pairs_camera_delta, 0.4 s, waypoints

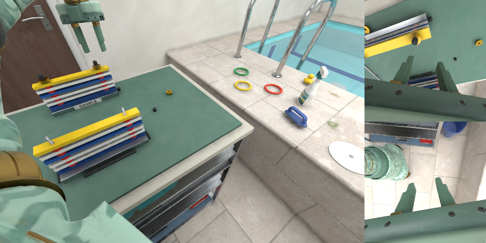R 371 77 229, -21 53 82, 62 -58 53, 41. L -293 -246 522, 7 80 59, 100 -9 -1, 46. Base. Head 32 46. Camera 425, 0 -69 -73

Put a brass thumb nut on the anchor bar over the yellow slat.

R: position x=+0 y=+0 z=+0 | L: position x=-118 y=+6 z=-5 rotation rx=-1.5 ry=-13.3 rz=-11.5 | base forward=+0 left=+0 turn_left=+0.0
